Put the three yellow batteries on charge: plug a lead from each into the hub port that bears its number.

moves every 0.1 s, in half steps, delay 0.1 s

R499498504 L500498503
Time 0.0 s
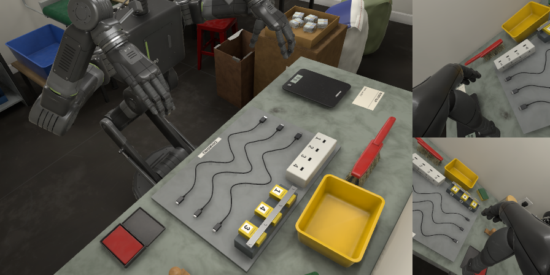C545 R456614399500600500580500440096t515488623i521606624m504606625r487607622l472604602e389626407 L534627468500600500420500560096t515512623i521394624m504394625r487393622l472396602e537623545

R499490504 L499490504e497504492
R497474506e497478503 L496474504e491500483
R497454506499500499500e495460506 L496456504499500499500e485488481
R497444506e493448507 L499446504e484472485
R499448504e496450507 L499450504e486464492
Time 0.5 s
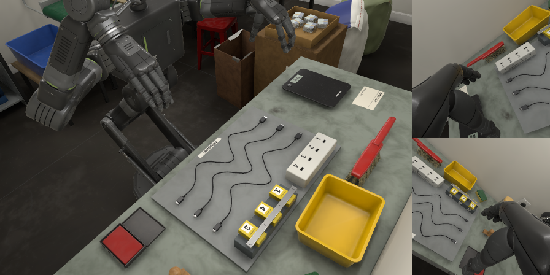C545 R455608399500600500580500440096t515488623i521606624m504606625r487607622l472604602e388622407 L534621468500600500420501560096t515512623i521394624m504394625r487393622l472396602e536622542

R501458501e495454506 L502458504e490464499
R506474500e494468503 L503474500e494474500
L503490500501500501500e496490496
Le499500499
R497498503500500500500
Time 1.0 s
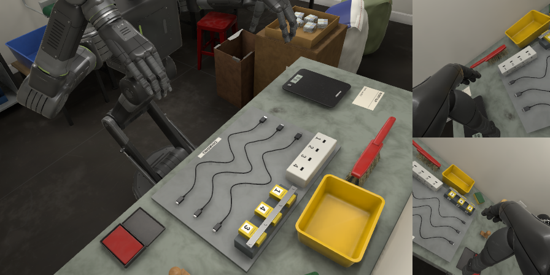C545 R456601399500600500580500440096t515488623i521606624m504606625r487607622l472604602e387612409 L534614468500600500420500560096t515512623i521394624m504394625r487393622l472396602e533615541

hold
hold
hold
B500496501
B502488503
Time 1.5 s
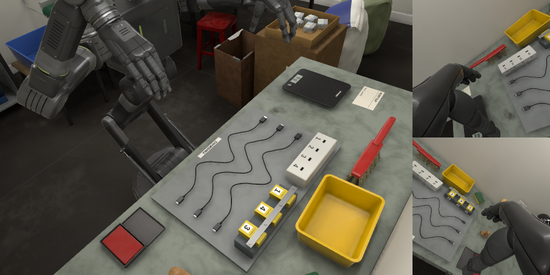C545 R455601399500600500580500440096t515488623i521606624m504606625r487607622l472604602e387613409 L534614468500600500420500560096t515512623i521394624m504394625r487393622l472396602e533615541

B503477505
B504467507
R494502492 B505458509
B507451511
L497498500 B507446512
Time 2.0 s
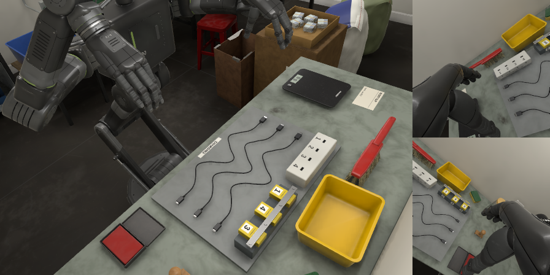C545 R451601386500600500581500442096t515488623i521606624m504606625r487607622l472604602e383613396 L528614458500600500419500558096t515512623i521394624m504394625r487393622l472396602e527615532

B508443512
B508442512
B508443513
B507445513
B506451511
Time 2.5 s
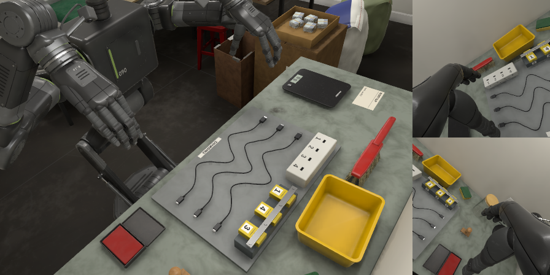C545 R444601361500600500584500445096t515488623i521606624m504606625r487607622l472604602e375613369 L517614436500600501416500554096t515512623i521394624m504394625r487393622l472396602e513615511

B505457509
B505465508
B503475506
B502485503
hold
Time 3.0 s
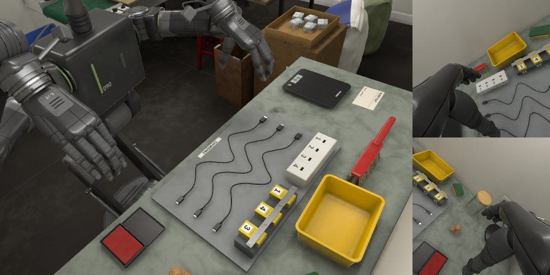C545 R440601345500600500585500448096t515488623i521606624m504606625r487607622l472604602e371612349 L511614422500600501415500552096t515512623i521394624m504394625r487393622l472396602e504616496

hold
hold
hold
hold
hold
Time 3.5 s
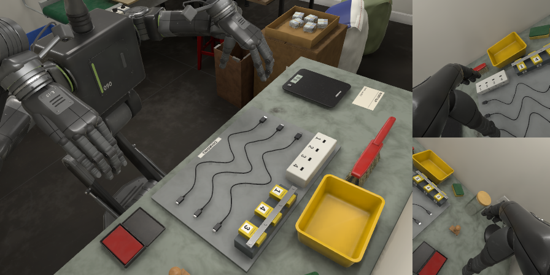C545 R440601345500600500585500448096t515488623i521606624m504606625r487607622l472604602e370612348 L511614423500600500415500552096t515512623i521394624m504394625r487393622l472396602e503616495

hold
hold
hold
hold
hold
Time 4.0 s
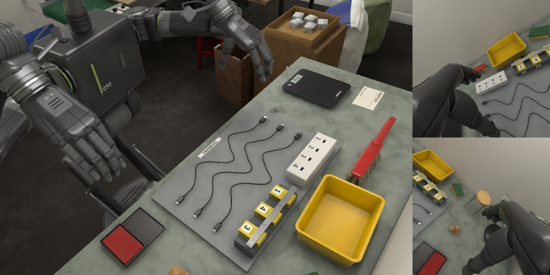C545 R439601345500600500585500448096t515488623i521606624m504606625r487607622l472604602e370612348 L511614422500600500415500552096t515512623i521394624m504394625r487393622l472396602e503615494

Ri499500500m500496500
Ri497500500m500476497r500484501l500495502
Ri496500500m501449480r500456492l502471507
Ri495500500m502445456r502438465l506442491
Rm502465456r503451448l507441464
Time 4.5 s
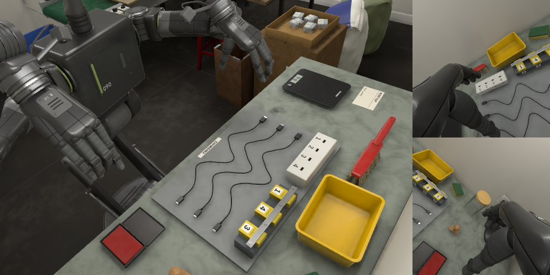C545 R439601345500600500585500448083t515488623i518605624m505567615r487576619l473586608e370612348 L511614422500600500415500552096t515512623i521394624m504394625r487393622l472396602e503615494

Rm501487472r503477457l505466455
Rr501496479l501493467
Rm500499495l500501486
Rr500501496l501500495
Rl500499497
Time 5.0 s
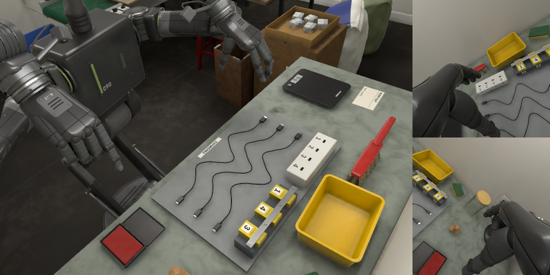C545 R439601345500600500585500448072t515488623i515605624m506544576r490540570l479539562e370612348 L511614422500600500415500552096t515512623i521394624m504394625r487393622l472396602e503615494

Rr500500498
Rr500500499l500500499 Lm500503500
Li498500500m500520498r500513502l500503502
Li496500500m500547483r501546492l502524507
Li495500500m502556459r502561468l506556494
Lm502540454r502551450l507561465
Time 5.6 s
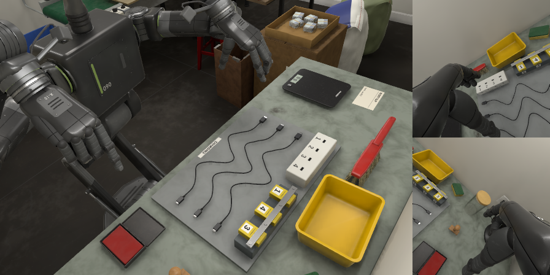C545 R439601345500600500585500448072t515488623i515605624m506544574r490540567l479539559e370612348 L511614422500600500415500552091t515512623i519394624m504417622r488410623l472402606e503615494

Li498500500m502516466r501521456l504539454
Lr501505475l502511464
Ll500500488
Lr501500496l501500498
Lr500500498l501500498
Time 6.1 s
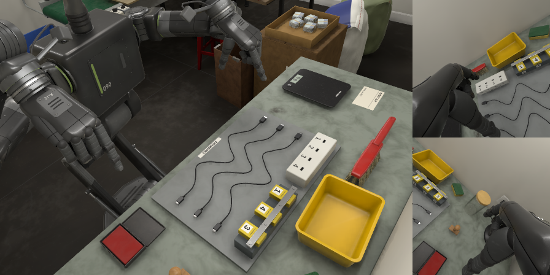C545 R439601345500600500585500448072t515488623i515605624m506544574r490540567l479539559e370612348 L511614422500600500415500552072t515512623i516395624m506456575r490460568l478462563e503615494

hold
Rt500502501i500494502 Lt500498500i500501500r500500499l500499497
R512494517510500495500t500507502i500487502e499492501 L502500504t500493502i500507502
R528488534521500489500t500512501i500484498e497486503 L503504506501500499500t500488501i500511501e500492506
R552480559539500479500t500513501i500488496e506486503 L506508505503500497500t500485501i500515501e503490514
R575476581553500470500t500510500i500491489e520498502 L507512507504502496500i499512500e502490515
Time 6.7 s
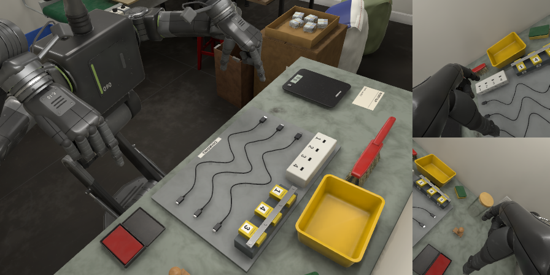C545 R442600348503600507585501448060t515493624i515592626m506544574r490540567l479539559e370611348 L511615422500600501415500552062t515506625i516401625m506456574r490460566l479461560e503615495

R587476591562500465500i501489484 L512518508504502496500t500490500i500512500e505496515
R593476600568500465500i501489487 L513520507507502495500t500489500i500512500e503496511
R589470596572500466500t500499497i501490493 L514524508508502494500t500488500i500512500e503492514
R583466590577500470500t500504493i501490498 L517528508508502494500t500490500i500512500e505492521
R568454577583502478500t501510486i501495500 L520530511508502491500t500491500i500511500e507484528
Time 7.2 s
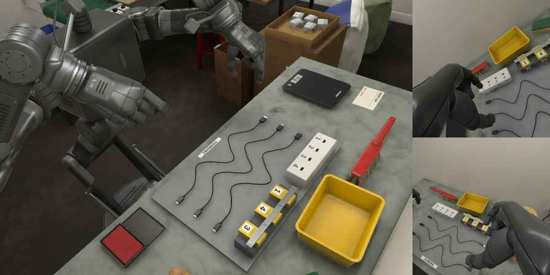C545 R465594371529579555586504449040t515504625i516575608m506544574r490540566l479539559e378614348 L514620423504600506415500553033t515487625i515422625m506456574r490460566l479461560e504614499

R552450562586502487500t501512484i501495500 L520534511510502493500t500491500i500505500e505488524
R544440552589502492500t500510487 L522534512511502491500t500501500i500502500e504488523
R540442548589502495500t501509494 L523536510511502491500t500496499i500507499m500500498r500500498l500500498e503498514
R539442547589500498500t501509498 L523536510511502491500t500497500i500502500m500501500r499500500l501500500e505504510
R539446544589500498500t501504500 L523538510511504491500t500495499i500503499m500501500r499500500
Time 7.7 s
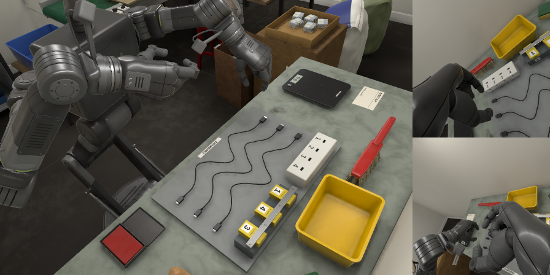C545 R479579387537518591587528459021t516519607i518567608m506544574r490540566l479539559e387622349 L520628425512598515416502555021t515479625i516431625m506456574r490460566l479461559e505611504

R536452528589500501500 L523536510511504491500t500499500i500498500m500500501r500500501l500500501
R536462509588500505500t500502500 L523538510511504491500t500499500
R533470487587498509500t500500499i500499500 L523538510511502491500
R532474475585496511500t500502499i500496499m500500498r500500498l500500499 L523538510510502490500i499499500
R531476469585496514500t500502500i499500500m500499500r500500499l500500501 L523536510510502490500
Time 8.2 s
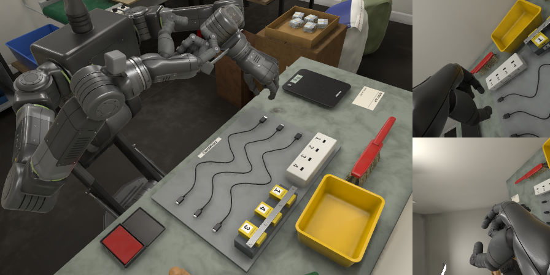C545 R489565391538451579586551491015t517525607i518567608m506544574r490540566l479539559e393632351 L527638427520595524418502557015t515475624i516433625m506457574r490460566l478461560e506614506

R531474469585496514500t500502500i500498499m500499500l500500499 L522538509511502491500
R531478472585496514500t500502500i500501500m500500501r500500501l500500501 L523538510512502490500
R531484472585496514500i500501500 L522538512511504491500
R533504465585496514500 L522536512511504491500
R531522458585496514500 L522536509511504491500
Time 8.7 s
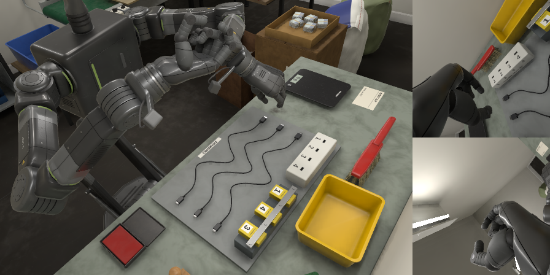C545 R497559380544414527579551534012t517527606i518566607m506543574r490540566l479539560e395635352 L533648429528590533420504559015t515475624i515432625m506457574r490460566l478461560e507618506

R531542452585496514500e463430484 L522536509511502491500
R530550444587498512500e476438491 L522538509511502491500e500510500
R534558439587500515500e496464499 L523538510511502491500e500510500
R535558442587500515500 L523536510510502490500e500510500
R533560446587500515500 L523536510508502491500
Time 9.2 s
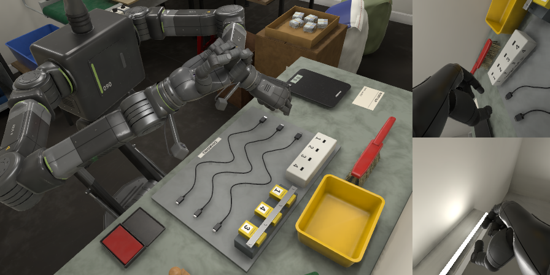C545 R506569365553423464574520564012t517528606i517567607m506544574r490540566l479539560e390622349 L539658432536584541421504562015t515475624i515432625m506457574r490460566l478461560e507622506

R529564451587502512500 L520534511510502493500
R520580461584508512500 L519532509510502493500
R512600470584514512500 L517532508510504493500e500526497
R505616480584518512500e527524509 L517530508507504493500
R502624483585520511500e524530509 L519530509507502493500
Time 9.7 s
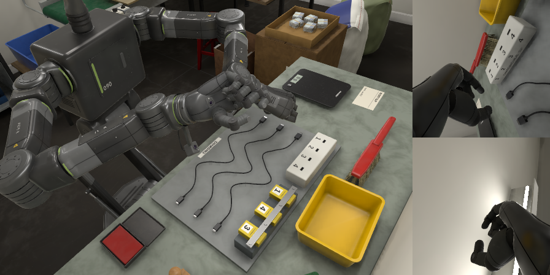C545 R512591350555474421577479560012t517528606i517567607m506544574r490540566l479539560e394623351 L545666433542578547423504564015t515475624i515432625m506457574r490460566l478461560e507626506

R502622483583520511500e527534512 L519526509507502493500
R501626482584522512500e525536512 L516528509507502495500
R492624488581526512500e526534513 L514526508507502495500
R480624498578532513500e523532513 L516524506505502494500
R464624516571540514500e526534516 L516524506505502494500
